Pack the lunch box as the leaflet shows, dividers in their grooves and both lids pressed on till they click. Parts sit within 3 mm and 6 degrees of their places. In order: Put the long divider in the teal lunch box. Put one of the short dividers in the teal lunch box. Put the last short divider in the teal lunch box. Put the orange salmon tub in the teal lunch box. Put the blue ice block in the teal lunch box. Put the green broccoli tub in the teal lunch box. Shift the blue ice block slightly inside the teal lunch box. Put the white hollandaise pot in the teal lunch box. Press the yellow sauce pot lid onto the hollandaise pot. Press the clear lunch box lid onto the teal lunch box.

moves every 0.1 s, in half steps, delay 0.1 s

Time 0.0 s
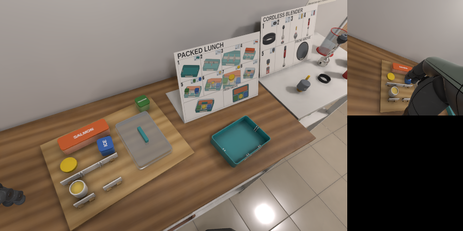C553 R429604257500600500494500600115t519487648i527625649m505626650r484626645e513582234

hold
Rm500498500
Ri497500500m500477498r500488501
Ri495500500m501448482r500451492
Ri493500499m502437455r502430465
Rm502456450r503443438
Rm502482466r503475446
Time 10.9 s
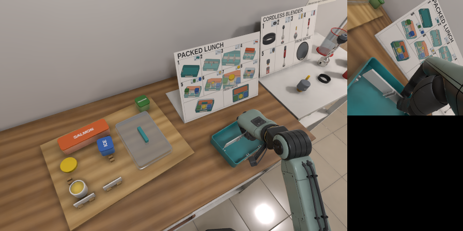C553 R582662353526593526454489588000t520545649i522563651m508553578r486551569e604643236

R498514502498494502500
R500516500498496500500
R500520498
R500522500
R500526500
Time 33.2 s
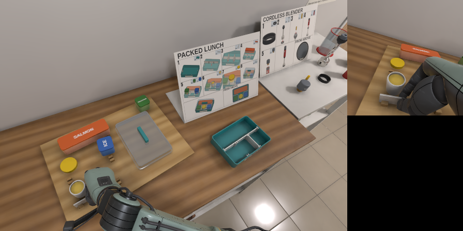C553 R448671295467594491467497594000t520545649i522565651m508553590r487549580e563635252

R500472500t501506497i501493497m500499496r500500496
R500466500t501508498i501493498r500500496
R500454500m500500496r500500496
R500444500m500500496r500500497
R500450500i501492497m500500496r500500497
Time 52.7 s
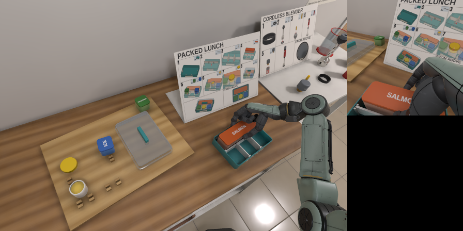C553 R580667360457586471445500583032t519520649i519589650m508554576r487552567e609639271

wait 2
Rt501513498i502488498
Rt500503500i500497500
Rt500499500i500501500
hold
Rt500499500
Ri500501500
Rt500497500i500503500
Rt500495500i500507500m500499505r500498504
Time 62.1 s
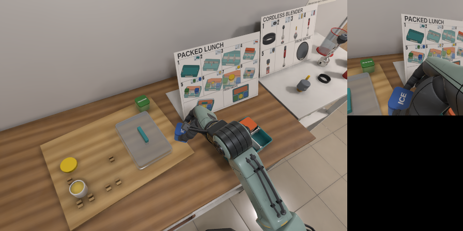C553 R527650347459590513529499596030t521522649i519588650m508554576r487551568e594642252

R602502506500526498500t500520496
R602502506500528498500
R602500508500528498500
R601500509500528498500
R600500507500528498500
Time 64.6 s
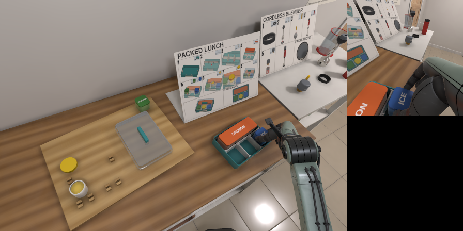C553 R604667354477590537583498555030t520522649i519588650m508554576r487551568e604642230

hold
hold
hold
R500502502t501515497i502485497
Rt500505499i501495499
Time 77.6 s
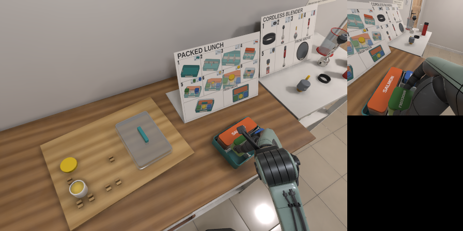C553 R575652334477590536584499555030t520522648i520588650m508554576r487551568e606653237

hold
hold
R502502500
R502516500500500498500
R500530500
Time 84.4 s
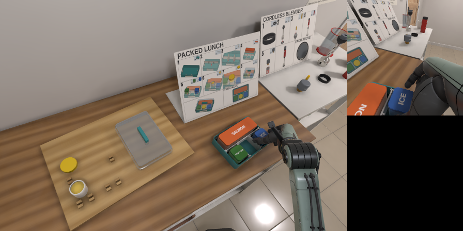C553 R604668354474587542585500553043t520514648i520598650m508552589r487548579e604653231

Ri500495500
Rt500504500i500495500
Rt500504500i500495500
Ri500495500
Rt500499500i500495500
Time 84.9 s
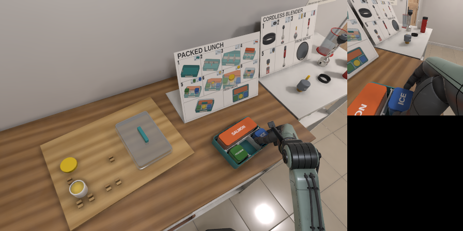C553 R604668354474587542585500553032t519520648i520590650m508552589r487548579e604653231

Rt500499500i500499500
Rt501508499i501493499m500500499r500500499
Rt501516498i502487498m500500496r500500496
Rt501520497i502483497
Rm500500496r500500496
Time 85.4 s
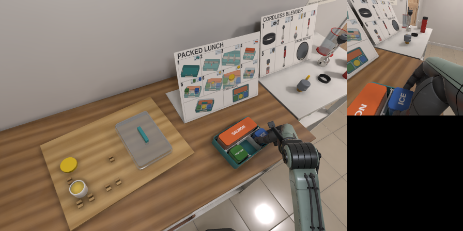C553 R604668354474587542585500553030t520522648i520588650m508552586r487549576e604653231

R500498500t501520497i502481496m500500496r500500497
R500494500m500500496r500500497
R500492502m500500496r500501497
hold
Rm500500496r500501497
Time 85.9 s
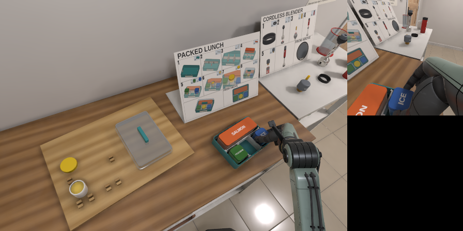C553 R604667354474587542585500553029t519522649i519588650m508553580r487549571e604653232

R500500498
Rm500501497r500501497
hold
R500498500502498500500
R498500498504498497500r499501499
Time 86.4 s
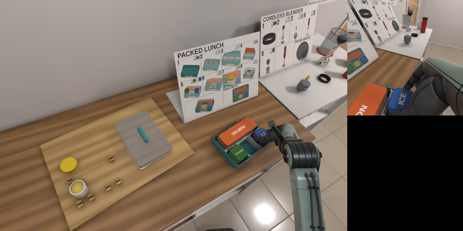C553 R604667354473587542584499554030t519522649i519588650m508554576r487551568e604653231

R497500496505498495500
R495500495507496493500
R495500495507496493500
R497502496503498495500
R500504498
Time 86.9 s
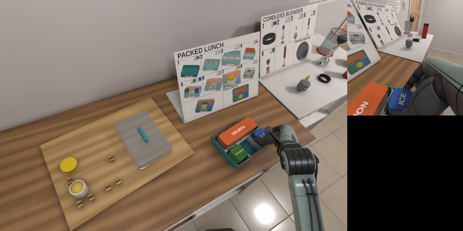C553 R603667353477586546583492556030t519522649i519588650m508554576r486552567e605652227

R500504500
hold
hold
R500502500t500510499i501490499
Rt499500500i500499500
Rt500499500i500501500
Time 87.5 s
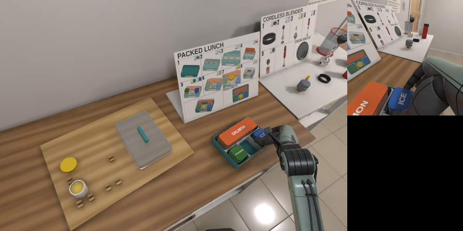C553 R603667353477586546583492556030t519522649i519589650m508554576r486552567e605652227

hold
Rt500499500
Rt500499500i501500500
Rt500495500i500504500m500500501r500500501
Rt500495500i500506500m500499506r500498506
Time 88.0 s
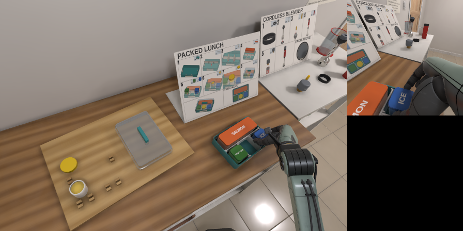C553 R603667353477586546583492556034t519520649i519591650m508554576r486552567e605652227

Rt500497500m500500507r501497508
Ri500502500m500500507r501497508
Rm500500507r500499506
Rm500499506r500500504
hold
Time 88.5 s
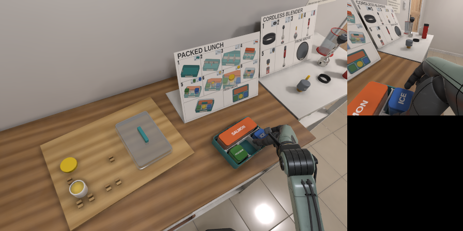C553 R603667353477586546583492556040t519516649i519596650m508553587r486548578e605652227

hold
R500484500r500500501
R498466498
R485448494502496500500
R468440491502494500500
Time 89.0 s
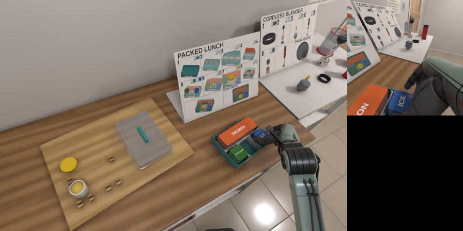C553 R603662353477586546582492556039t519516649i519596650m508552589r487548580e605653228

R440454481504492501500
R417476472506488501500
R406492466506486501500
R402498467505484503500
R402500469505484503500
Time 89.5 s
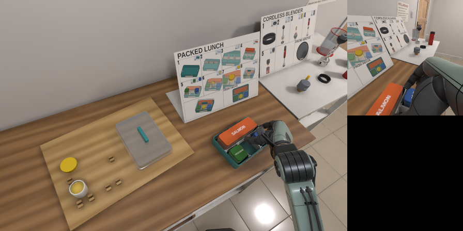C553 R583653346472583548577489563039t519516649i519596650m508552589r487548580e610652227

R402502469505484503500
R400504467503484504500
R400502467503482504500
R402502467500482502500
R402502467500484502500
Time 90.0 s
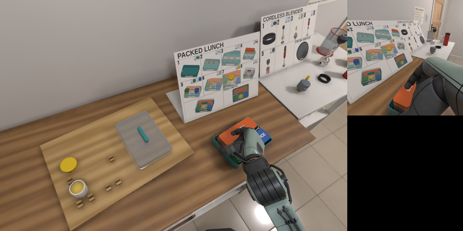C553 R555653336464581547567487573039t519516649i519596650m508552589r487548580e613653233

R400500469500484502500
R400502469498482502500
R400502469496482503500
R400500469496484503500
R402500469496484501500
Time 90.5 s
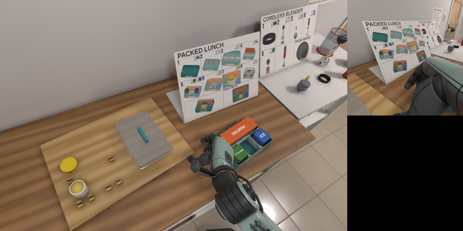C553 R527653327457580541556488582039t519516649i519596650m508552589r487548580e604654242

R402500469496484499500
R400500469494484499500
R400500469493484497500
R400500469493484495500
R400500471491484493500
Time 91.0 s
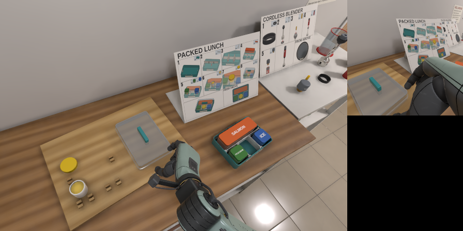C553 R500654318454583531544491589039t519516649i519596650m508552589r487548580e586652248

R400498471491484491500
R400498469490484489500
R400498469492484489500
R400498469492484487500
R400498471490484485500
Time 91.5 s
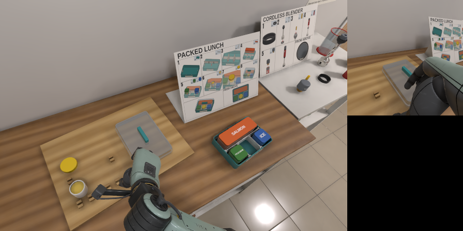C553 R472654308459589518530494595039t519516649i519596650m508552589r487548580e562645251

R400498471489484483500
R407498472491486483500
R415498473494486485500
R436498480494488489500
R462498488497494494500
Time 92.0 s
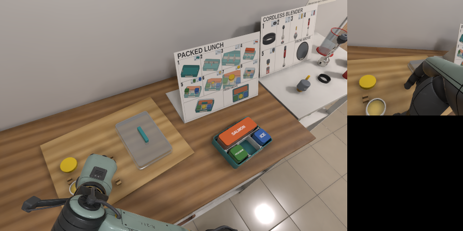C553 R447654300473596506516498599039t519516649i519596650m508552589r487548580e540631252

R483500495498498498500
hold
hold
R490514504
R480532503
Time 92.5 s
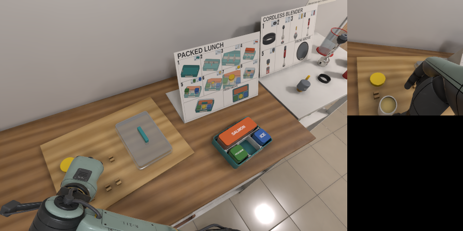C553 R443654299474597505514499599039t519516649i519596650m508552589r487548580e537629253

R474546504
R476552504
R486544502
R496532501
R500516500
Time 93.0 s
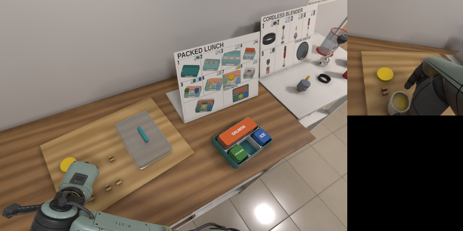C553 R437666300475597504514499599039t519516649i519596650m508552589r487548580e536628253

hold
hold
Rt500502500i500498500
Rt500505500i500495500
Ri500495500
Rt500504500i500495500
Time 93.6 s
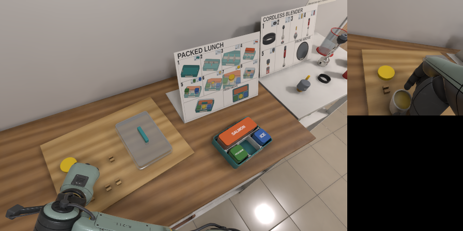C553 R437668300474597505514499599034t520520649i519592650m508552589r487548580e536628253

Rt500504500i500495500
Rt500504500i500495500
Rt500504500i500495500
Rt500504500i500494500
Rt500503499i500496499
Rt501509498i502491498m500500497r500500497
R500502500t501515497i502486497m500500496r500500496
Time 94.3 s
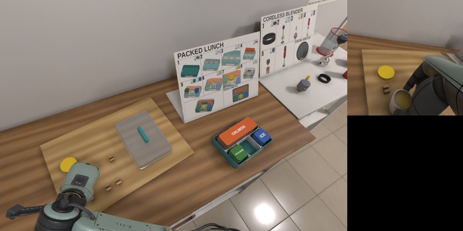C553 R438668300474597505514499599027t519523649i519586650m508552589r487548580e536628253

Rt501515497i502486497
R502496500t501516497i502485497m500500496r500500496
R500484500m500500496
R500466500m500500496r500500497
R500444500m500500496r500501497
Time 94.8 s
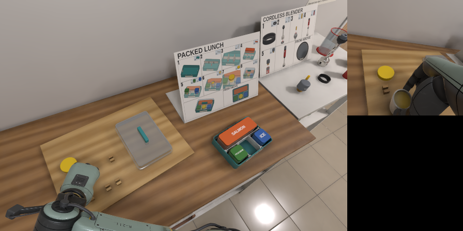C553 R437665300474597505514499599025t519525648i520586650m508552582r487548573e535628253

R500432500
R500440500m500500496r500501497
R500458500
R500478500m500501498r500501498
hold
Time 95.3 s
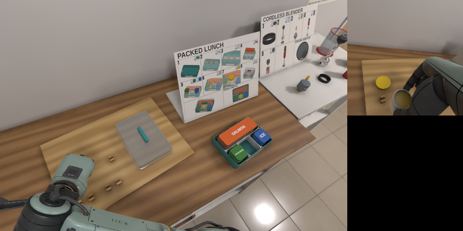C553 R437651300474596505514499599025t519525648i520585650m508552577r487550569e533625253

Rm500502499r500502498
hold
R504500501
R517500505
R536498511
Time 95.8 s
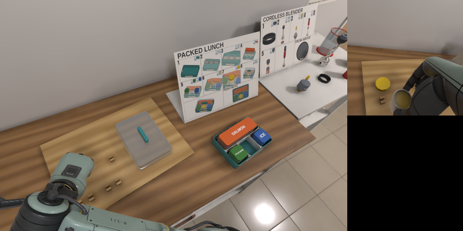C553 R438651300474597505514499599026t519525648i520585650m508554576r487552567e534626253

R562498519
R585500523
R597502527
R602500529500502500500
R602500531
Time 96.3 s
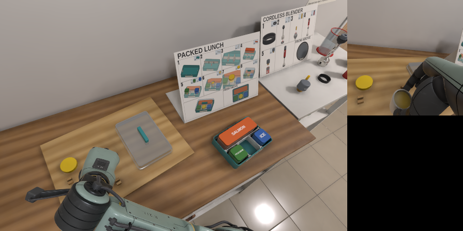C553 R459651306474596505514499599026t519525648i520585650m508554576r487552567e550638255

R602502531
R604502531502502498500
R604500529
R602500529500502500500
R602500531
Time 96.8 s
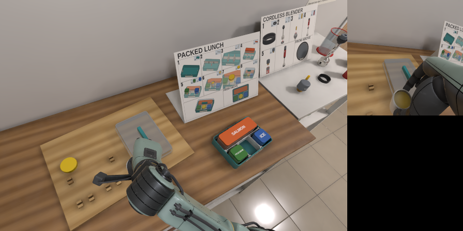C553 R487651314473596505515499599026t519525648i520585650m508554576r487552567e570647255

R602502531500502498500
R602502529
R602500529t502515498
R604500531
R602500529502504500500
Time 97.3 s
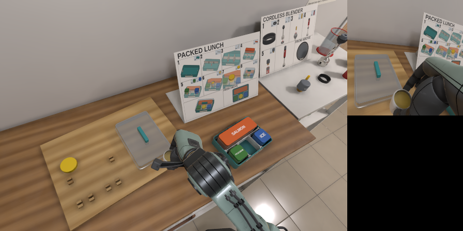C553 R516651323473596505516499599026t520525649i520585650m508554576r487552567e588652252

R602500529
R602500529500502498500
R602500529
R600500529
R597500527502502500500
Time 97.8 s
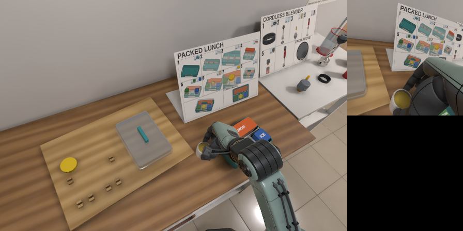C553 R545651331473596505517499598026t520525649i520585650m508554576r487552567e600654246

R595500526
R593500526
R591500526500504498500
R587500527
R587500527
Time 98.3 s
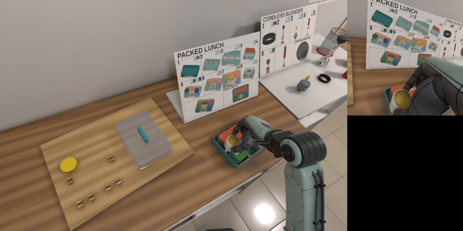C553 R571651339473596506519500598026t520525649i520585650m508554576r487552567e603654243

R589500525502502498500
R576504521
R547514515
R521516507
R506508501
